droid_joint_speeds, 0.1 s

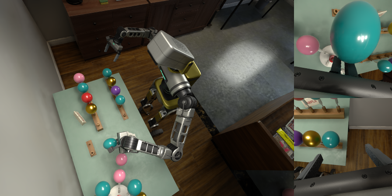R joints -37 57 47 126 78 -76 -11, 350 -407 259, 51 20 -84, 38 -93 1, 110. L joints 42 49 -26 103 71 -97 26, 480 267 269, 24 -28 -93, -15 -96 25, 10. Torso joints 481. Base. Camera 508 417 1207, -29 -36 -89, -92 35 16

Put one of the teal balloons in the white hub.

[0.00, 0.00, 0.00, 0.00, 0.00, 0.00, 0.00, 0.00, -0.11, 0.03, 0.00, 0.05, 0.02, 0.02, 0.03, 1.00, 0.000, 0.000, 0.000, 0.00]
